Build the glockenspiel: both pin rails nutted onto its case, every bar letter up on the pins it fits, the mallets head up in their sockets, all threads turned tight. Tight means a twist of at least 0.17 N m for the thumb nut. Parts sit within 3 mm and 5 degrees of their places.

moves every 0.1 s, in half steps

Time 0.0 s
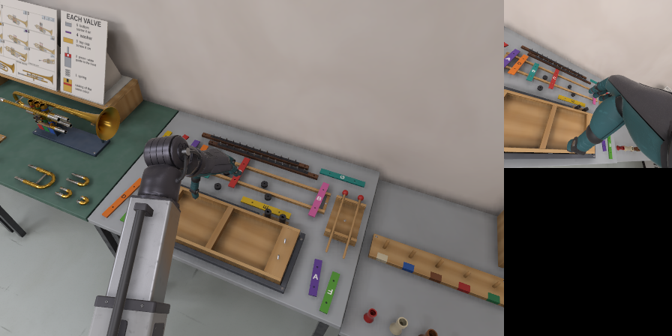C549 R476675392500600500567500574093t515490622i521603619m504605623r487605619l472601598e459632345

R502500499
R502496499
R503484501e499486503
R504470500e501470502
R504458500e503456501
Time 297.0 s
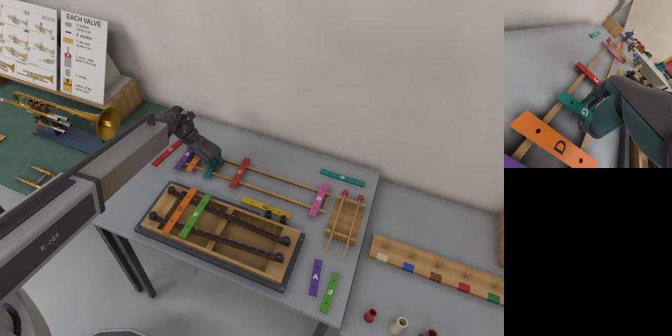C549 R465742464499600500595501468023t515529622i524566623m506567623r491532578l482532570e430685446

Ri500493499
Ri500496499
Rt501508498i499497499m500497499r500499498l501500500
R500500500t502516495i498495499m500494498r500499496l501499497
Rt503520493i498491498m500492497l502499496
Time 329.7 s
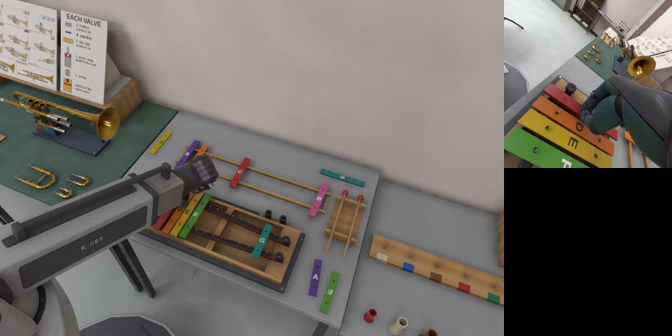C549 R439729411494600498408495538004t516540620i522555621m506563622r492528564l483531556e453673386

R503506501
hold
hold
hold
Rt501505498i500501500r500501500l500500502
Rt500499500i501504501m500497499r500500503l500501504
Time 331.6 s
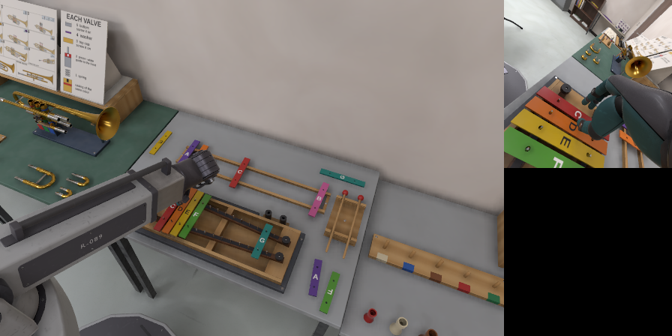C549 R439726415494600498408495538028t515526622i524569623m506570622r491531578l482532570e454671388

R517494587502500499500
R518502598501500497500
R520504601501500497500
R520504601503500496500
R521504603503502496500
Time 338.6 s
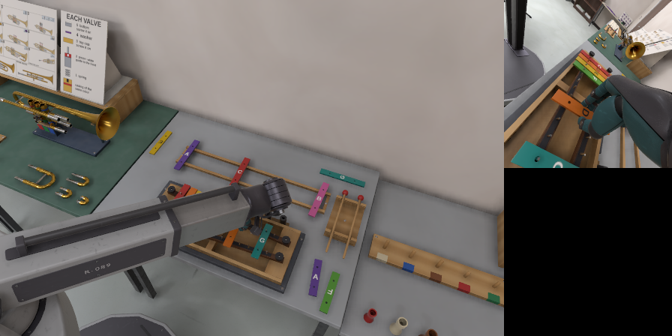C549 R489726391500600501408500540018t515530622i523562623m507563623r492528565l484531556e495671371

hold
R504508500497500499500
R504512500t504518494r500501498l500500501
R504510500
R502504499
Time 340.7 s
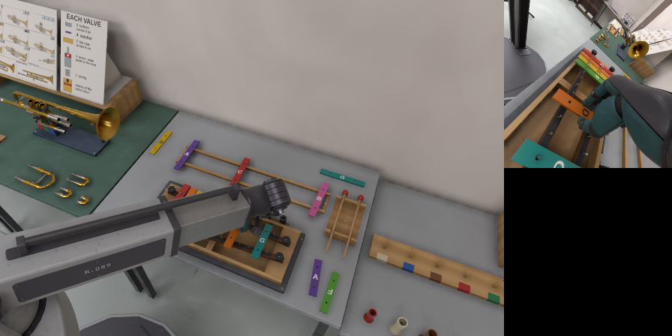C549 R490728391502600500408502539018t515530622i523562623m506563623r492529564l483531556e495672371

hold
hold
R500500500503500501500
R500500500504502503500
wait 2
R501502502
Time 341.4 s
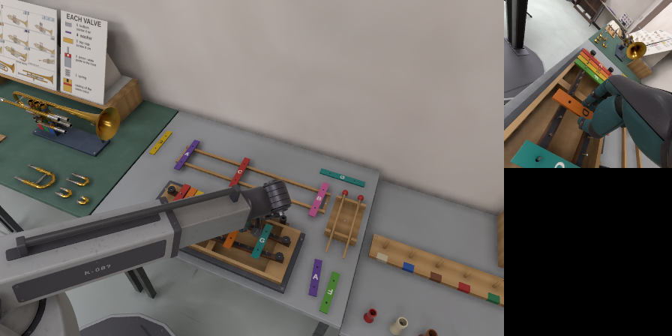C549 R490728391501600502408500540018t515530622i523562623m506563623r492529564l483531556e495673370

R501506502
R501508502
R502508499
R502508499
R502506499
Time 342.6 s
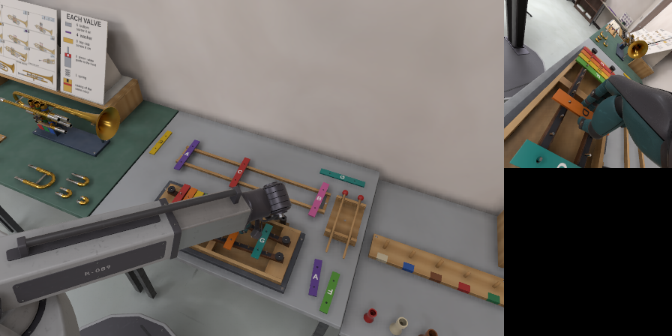C549 R490731391501600502408500540018t515530622i523562623m506563623r492529564l483531556e495675370

R502510499
hold
hold
R501500502
hold
hold
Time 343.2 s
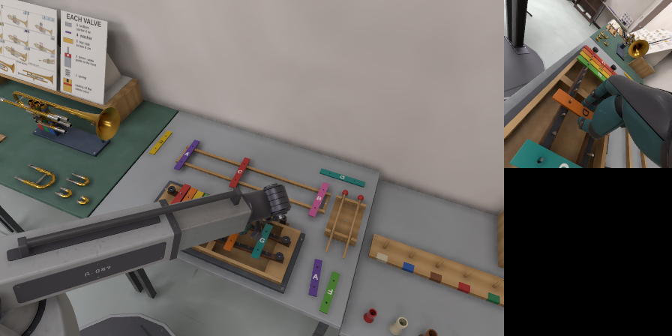C549 R490732391501600502408500540018t515530622i523562623m506563623r492529564l483531556e496676370

hold
R501500502
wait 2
Rt500509497i500496499m500496498r500500499
Rt501500500i499500500m500499500r500500501l499500500
Rt500499500i500501500m500501500r499500500l500500499
Rr500500499l501500500
Rt500500499i500501500m500501500r500500499l501500500
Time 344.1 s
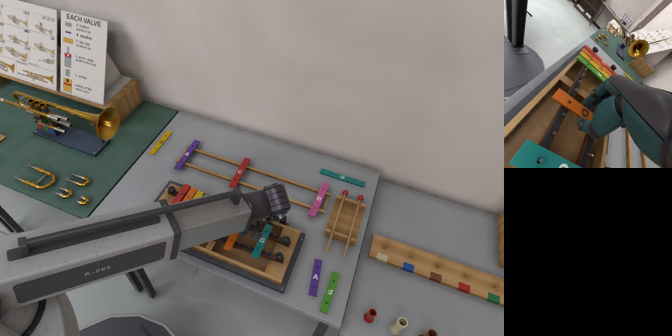C549 R490732391501600502408500540021t515527622i523564623m506564623r492529564l483531556e496676371

Rt500499500i500501500m500502500
Rt500497500i500504500m500504500
hold
Rt500499500i500504500m500503500r500500503l500500504
Rt500501500l500500505
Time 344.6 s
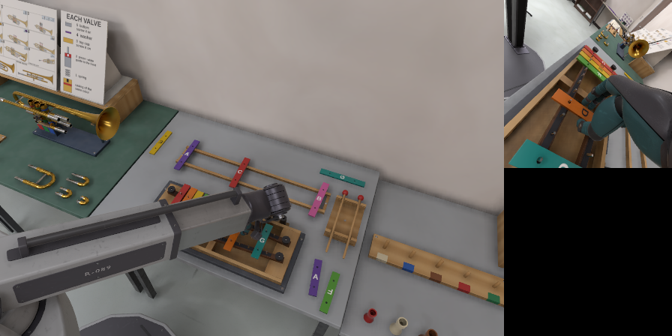C549 R490732391501600502408500540028t515525622i524568623m506569623r492529565l483531557e496676371

Rr499501509l500501510
Rl500500506
Rr499501504l500500506
Rr500501503l500500504
Rr500501503
R499492503r500501503
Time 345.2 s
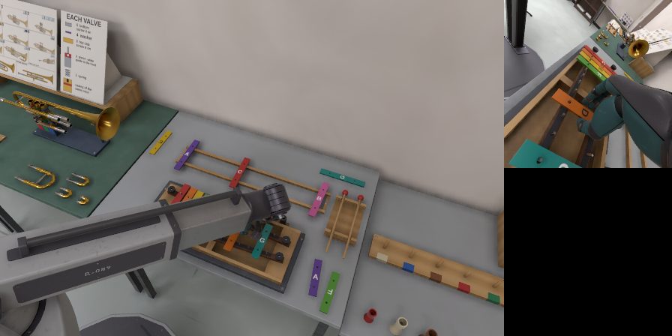C549 R490732391501600502408500540028t515526622i523569623m506569623r492530576l482531567e496676371

R497476508l500501502
R488466526l500501502
R471468551
R459476575l500501502
R452488585
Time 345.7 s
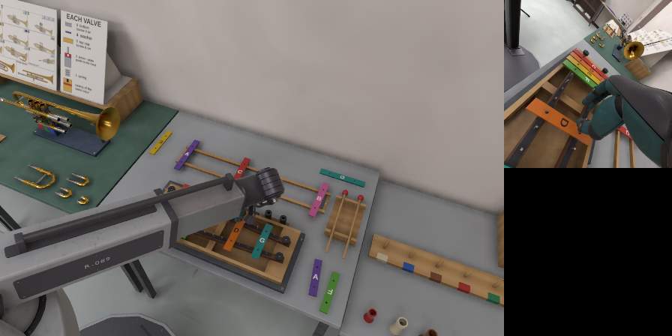C549 R485726398501600501408500540028t515526622i523569623m506569623r491531578l482531569e491670379

R448498591
R448508591
R449512593
R451514592
R448514591
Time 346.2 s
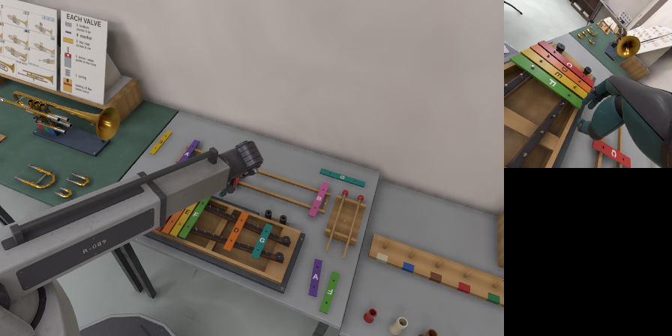C549 R472727422501600501408500539028t515526622i523569623m506569623r491531578l482532570e480672400

R450514590
R448512591
R448512591501500502500
R448514591
R450514590
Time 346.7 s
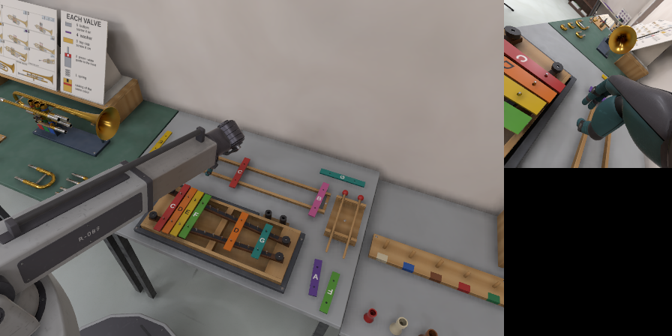C549 R457730449500600500408500539028t515526622i523569623m506569623r491531578l482532570e470675421

R449514593
R450510590
R450508590500500500500
R448504591
R461500572
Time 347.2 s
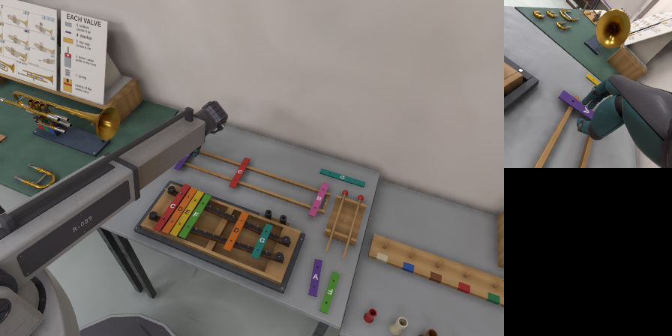C549 R444733470500600499408501539028t515526622i523569623m506569623r491531578l482532570e459677444

R482498535503500501500
hold
R504500498
hold
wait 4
R503498496
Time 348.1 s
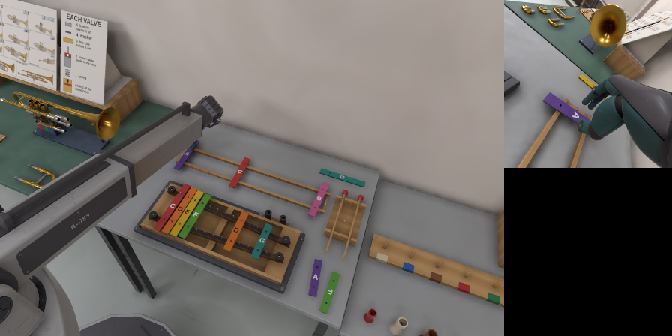C549 R441733478500600501408500539028t515526622i523569623m506569623r491531578l482532570e457677448

hold
R504498498
hold
hold
R499514498
R497530499503500501500
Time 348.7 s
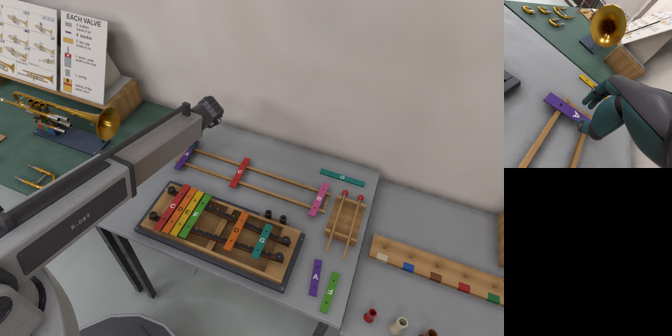C549 R441733477500600501408500539028t515526622i523569623m506569623r491531578l482532570e457678448

R497536499
R499532498
R502526499
R502522499
R502512499
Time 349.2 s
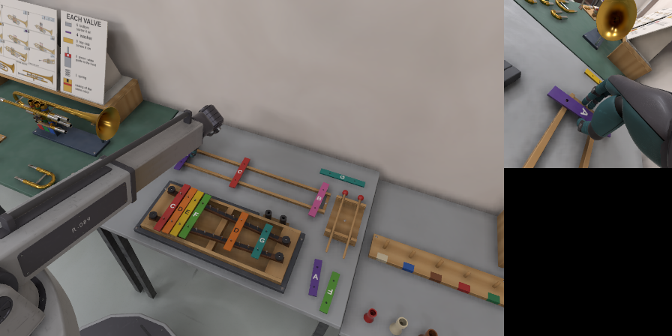C549 R440741477500600502408499539028t515526622i523569623m506569623r491531578l482532570e457685447

hold
hold
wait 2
Rt500503500i500496500m500495500
Rt500505500i500494500m500494500
Ri500494499m500494499
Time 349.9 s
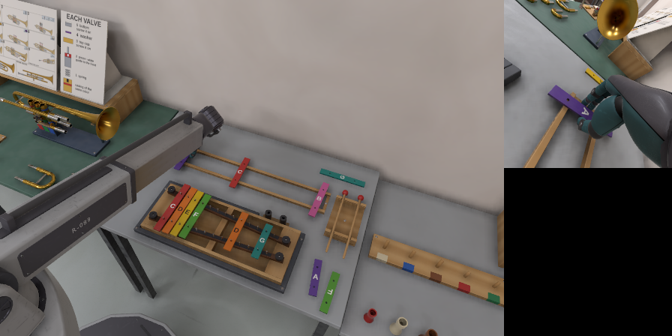C549 R440742477500600502408499539022t515528622i524566623m506566623r491531578l482532570e457686447

Rt500504500i500494499m500494499
Rt500504499i500498500m500497499
Rt501511496i499495499m500495498r500499497l501500498
Rt502518493i499492498m499492496r500499496l501499496
Rt502519493i499491498m499491496r500499496l502499496
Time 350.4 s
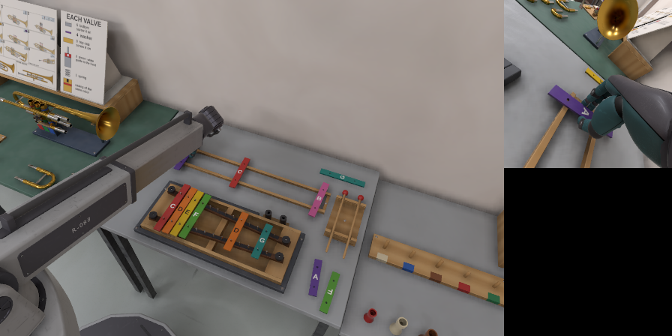C549 R440742477500600502408499539018t515530622i524563623m506563623r492530576l482531567e457686447

Ri499490498m499490497r500499496l502499496
Rr500499496l502500496
Rm500490496r500499496l501499496
Rr500499496l501499496
Rm500491496r500499496l500500497
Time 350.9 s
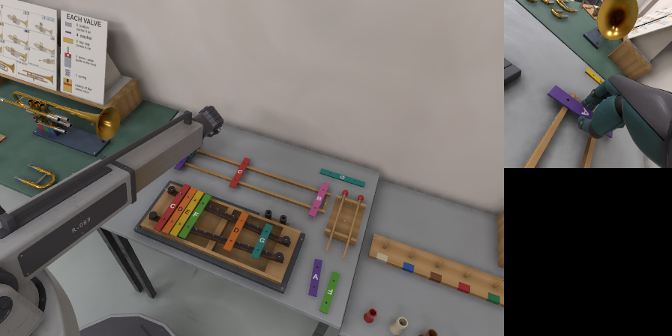C549 R440742477500600502408499539018t515530622i524562623m506563623r492529571l484530561e457686447

Rr500499496l500500498
Rr500499496l500500498
R502494499r500500496l500501498
R502482499
R506466488
R513452472r500500497
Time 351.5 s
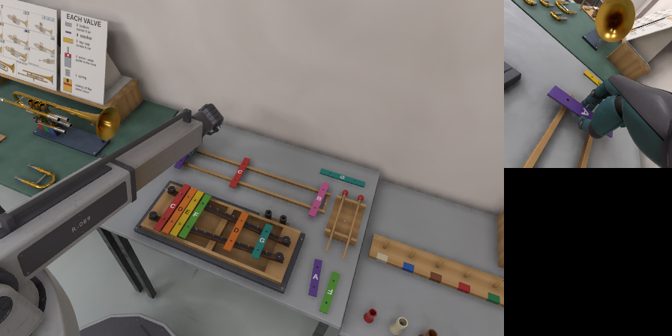C549 R440739477500600502408499539018t515530622i524562623m507563623r492528566l483531557e457683447

R520442450
R526438434
R533448417
R537466407
R541486400498498501500
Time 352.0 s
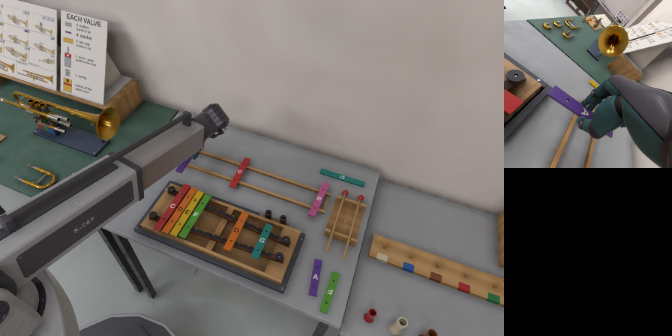C549 R447725458500600502408499539018t515530622i524562623m507563623r492528565l483531557e462671429

R542494398
R543498395
R542498393497500499500
R542498393496500500500
R543496395
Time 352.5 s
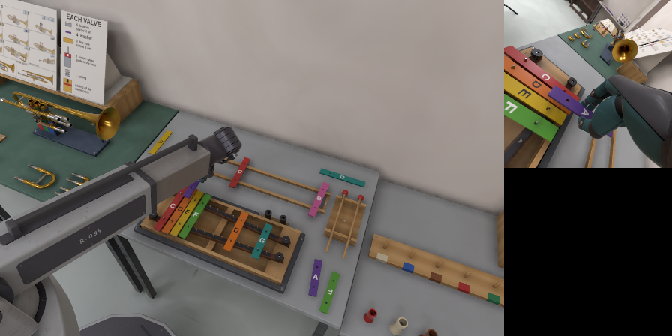C549 R457724431500600502408499539018t515530622i524562623m507563623r492528565l483531557e469669405

R544498397
R543502395
R543508395
R542516398496498500500
R533518420
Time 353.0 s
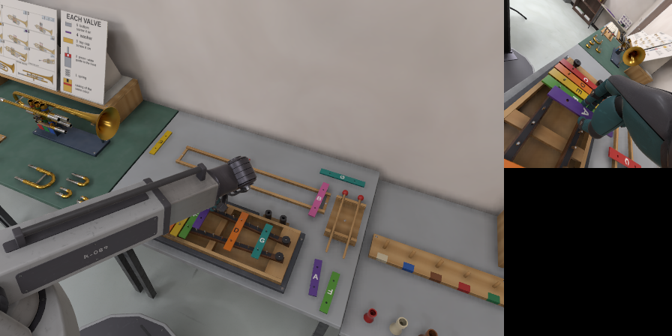C549 R468725404500600501408499538018t515530622i524562623m507563623r492528565l483531557e476670381

R519510460
hold
R503502501
hold
hold
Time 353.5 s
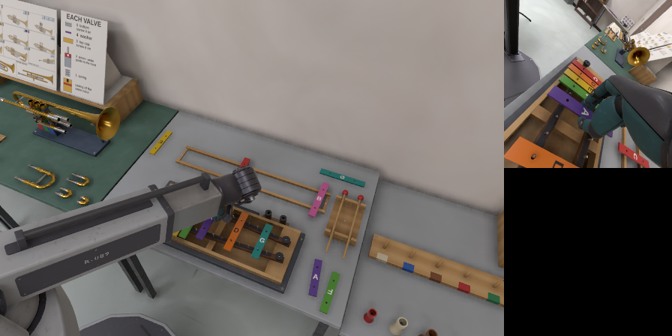C549 R470727399500600500407500538018t515530622i524562623m507563623r492528565l483531557e478671377

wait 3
R501500502
hold
hold
R500500500
hold
hold
R503504501500502500500
R504508498503504501500
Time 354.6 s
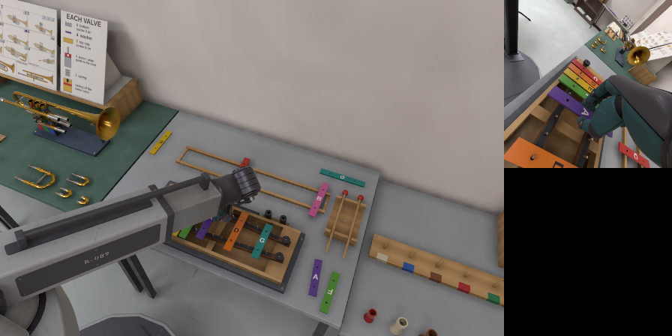C549 R470727399500600499408500538018t515530622i524562623m507563623r492528565l483531557e478671378

R504508498
hold
R503504501
R502506499t503518494
R500508500
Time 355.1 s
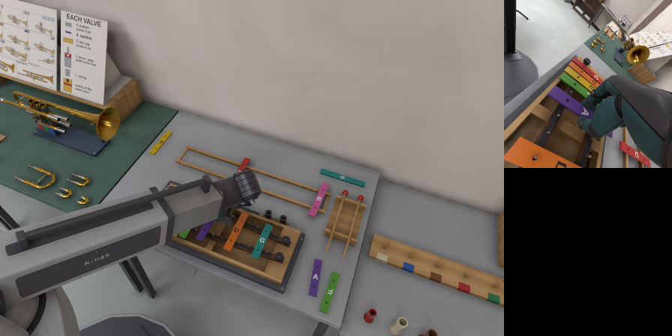C549 R470729399500600501408499540018t515530622i524562623m507563623r492528565l483531557e478673377

R500508500
R503508501
R503506501
hold
R500502500
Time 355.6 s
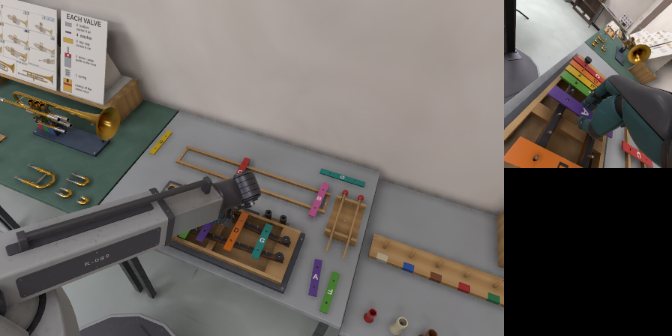C549 R470731399500600501408499540018t516530622i524562623m507563623r492528565l483531557e478674377

hold
hold
hold
R503506501
R503510501
R502508499
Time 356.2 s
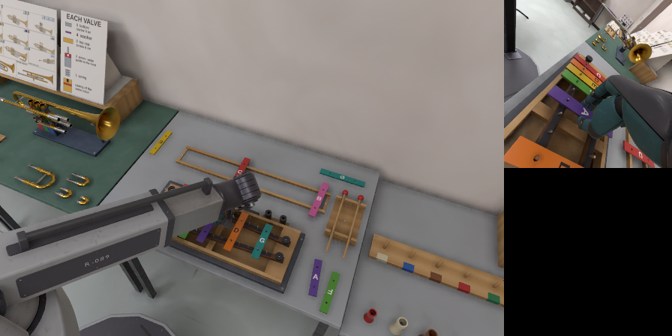C549 R470732399500600501408499540018t516530622i524562623m507563623r492528565l483531557e478675377

R500504500
hold
hold
Rt502515495i499494499m499494498
Rt501505499i499498500m500498500r500500499
Rt500499500i500501500m500501500r500500501
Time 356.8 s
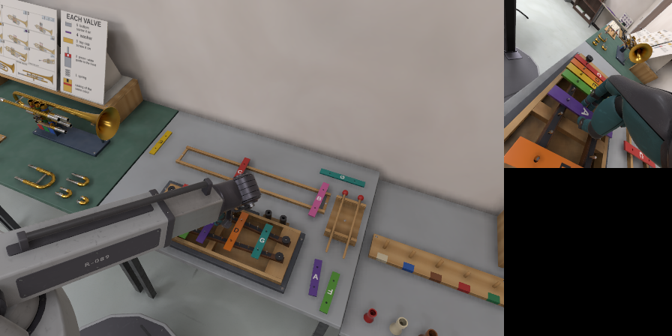C549 R470732399500600501408499540019t516529622i524563623m506563623r492528565l483531557e478676377

Rr499500500
Ri500501500m500501499r500500499
Rt500499500i500501500r500500499
Rt500497500i500503500m500503500
Rt500496500i500504500m500503500
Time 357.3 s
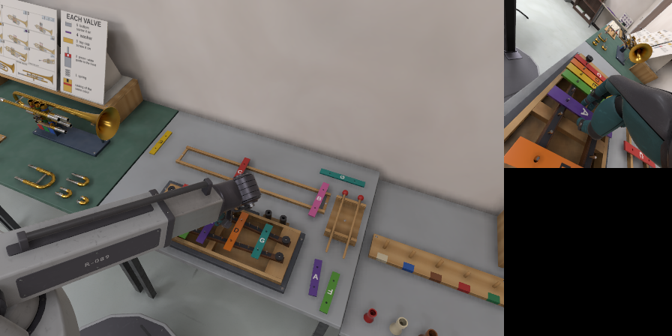C549 R470732399500600501408499540023t516527622i524565623m507565623r492528565l483531557e478676377

Rt500498500i500504500m500504500r500500502l500500502
Rt500501500r500501506l500500506
Rl500499507
Rr500500505l499501506
Rr499501503l499500504
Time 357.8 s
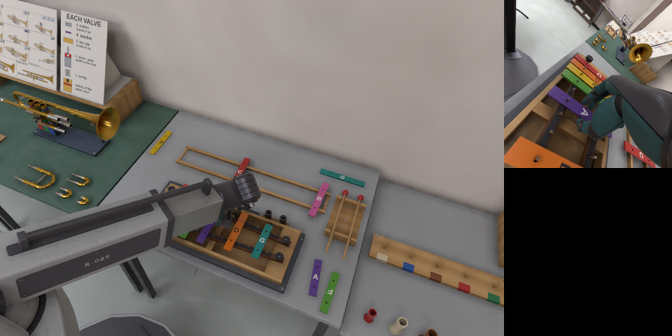C549 R470732399500600501408499540028t516526622i524569623m507569623r492529572l483531563e478676377

Rr499501503
Rr500501503l500501502
R501498502t499502500i500496500m500498500r500502504l500502506
R498484505t499506500i500494500m500495500
R494468514
R477466540t500502500m499500500l500500501
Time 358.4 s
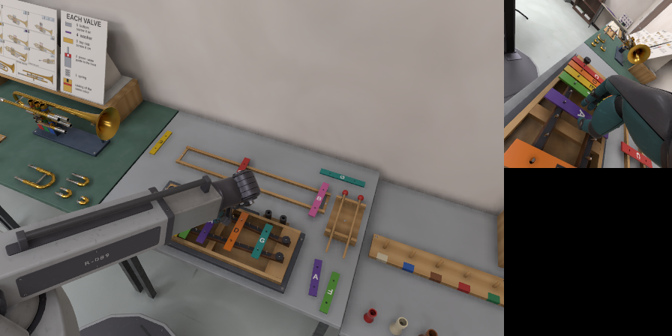C549 R470730400500600501408499540021t515529622i524565623m507566623r491532578l482533570e478673378

R461472566t501507498i499495499m499497499r500499498l501500499
R451482583t500501500i499500500m500498500r500500499l501500500
R448490590498500501500i500501500l500500501
R446500590l500500501
R446508590
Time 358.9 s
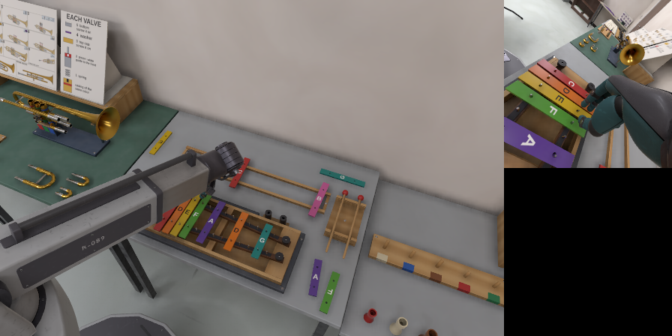C549 R457725421500600499408500539016t515532622i524563623m506563623r491532578l482532570e468669396

R445510593501502502500
R445512593
R445512593499500503500
R446512590
R445510593
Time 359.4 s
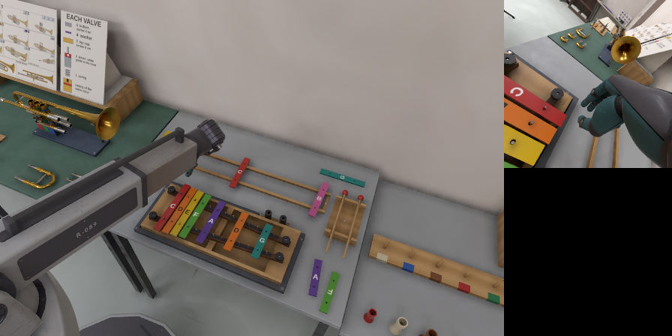C549 R443727442499600497408500539016t515532622i524563623m506563623r491532578l482532570e457672418

R446510590501502502500
R446510590
R445512593501500502500
R447512592
R448510590498500501500
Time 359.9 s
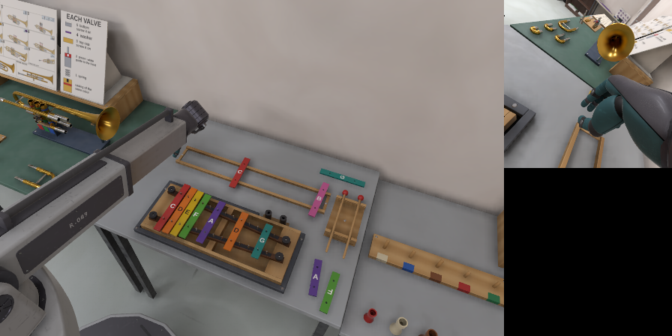C549 R427730469498600496408500539016t515532622i524563623m506563623r491532578l482532570e446675441

R446512590
R447514592
R447516592501500502500
R451516583
R468512553
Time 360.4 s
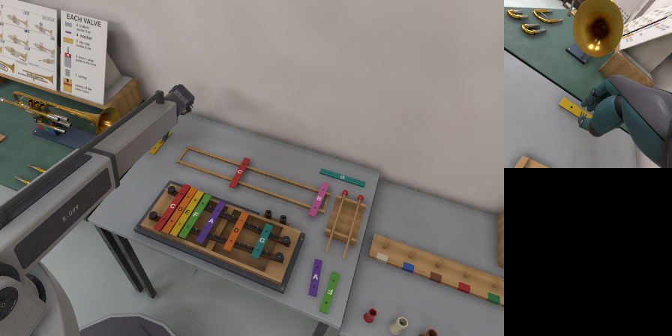C549 R414733490498600494408500539016t515532622i524563623m506563623r491532578l482532570e434679464

R490504520
hold
hold
hold
hold
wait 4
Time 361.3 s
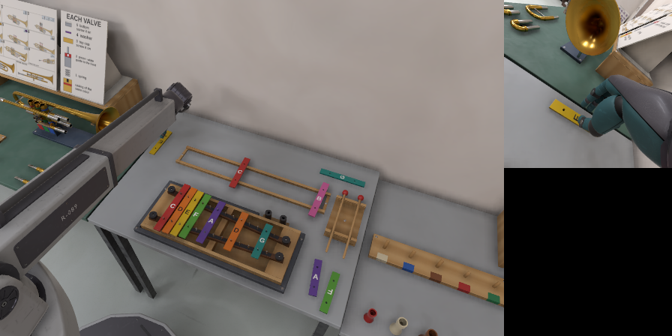C549 R411735495497600495408499539016t515532622i524563623m506563623r491532578l482532570e433680466

R503512496499500503500
R502526495
R500534496
R499532498
R500526500
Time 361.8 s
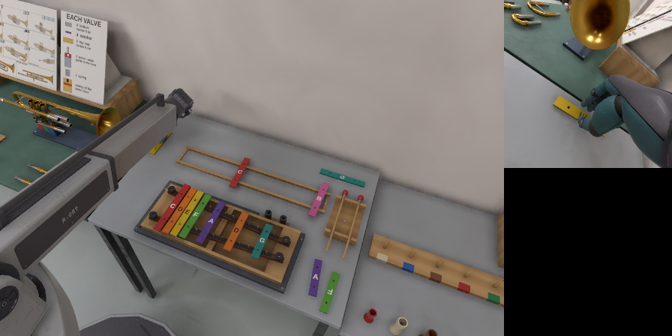C549 R411741495496600495408499539016t515532622i524563623m506563623r491532578l482532570e434685466

R502520499
hold
R502504499
hold
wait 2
R502502499501500502500t500501500i500498500
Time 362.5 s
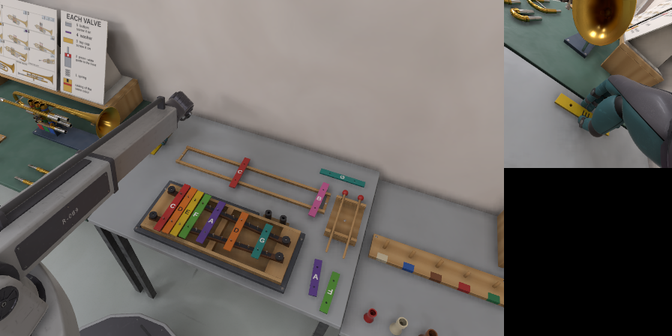C549 R411743495496600495408499539016t515532622i524563623m506563623r491532578l482532570e434688466

Ri500496500
hold
Rt500503499i499500500m500499500
Rt501508498i499499500m500496499r500499498l501500499
Rr500499496l501499497
Rt501508498i500497500l501499496
Rt501508498m500496499r500499496l501499496
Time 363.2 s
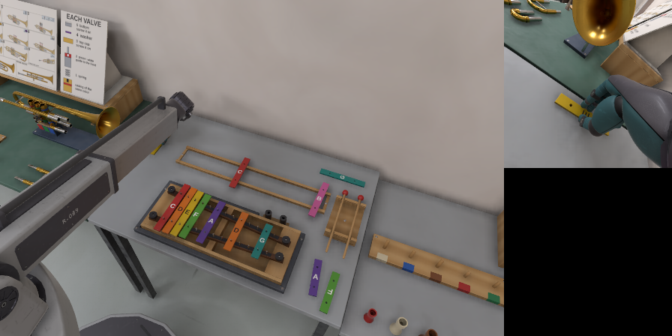C549 R411743495496600495408498539011t515535621i523561622m507562623r492531575l482531567e434688466

Rr500499496l501500497
Rt501507498i500498500m499496499r500499496l501500497
Rt501508497m499496498r500499496l501500497
Rt501509497i500498499m499495498r500499496l501500497
Rt501510496i499498499r500499496l501500497
Rt501511496i499498500m500496499r500499496l501500497
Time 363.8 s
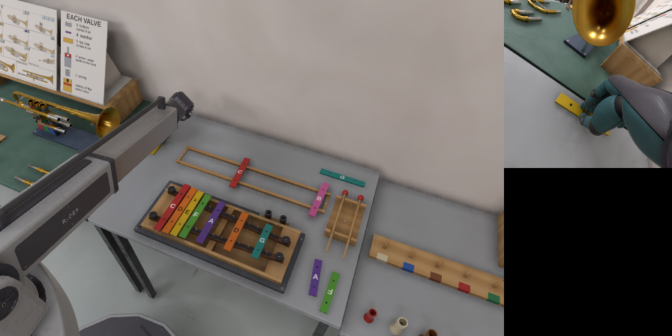C549 R411743494496600495408498539006t515537621i523556621m506560622r492529569l483531561e434688466

Rr500500496l501500497
R502502499r500500496
R502500499
R500496500
R500492500
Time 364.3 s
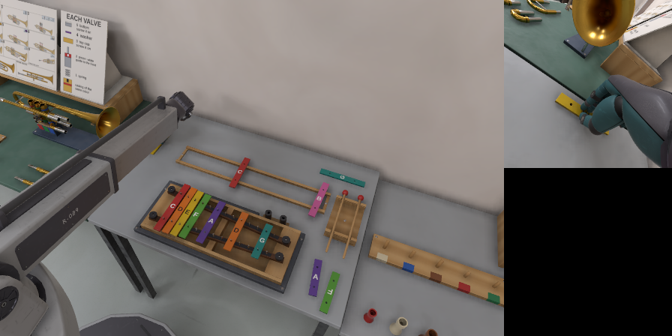C549 R411743495496600495408498540004t516539621i522555621m506561623r492529565l483531557e434687466

R502486499
R502482499
R502484499
hold
hold
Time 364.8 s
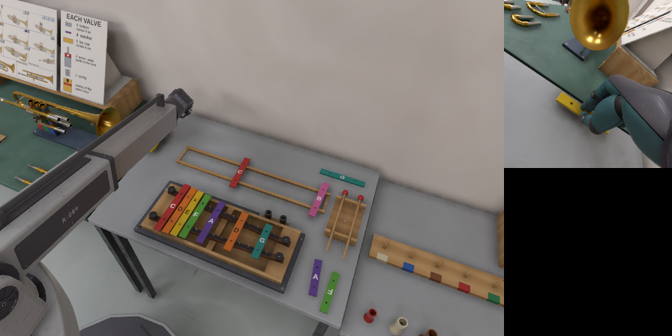C549 R411740494496600495408498539004t516540620i522555621m506562623r492529565l483531557e434685466

hold
R515480481500504500500
R531462463500510500500
R546450447500514500500
R554450436500518500500
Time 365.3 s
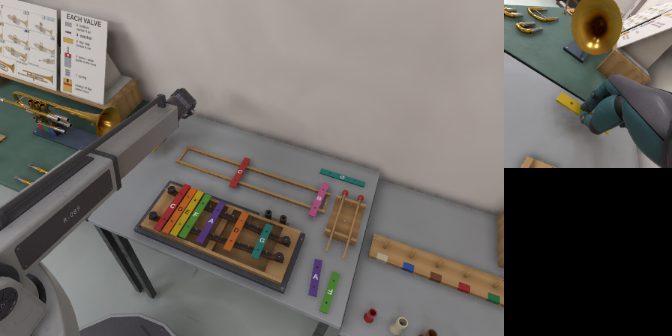C549 R416733488495600496411498545004t516540620i522555621m506563623r492529565l483531557e438679458

R557454430500526500500
R559462429500538500500
R559476429500552500500
R560488427500564500500
R561494424500572500500
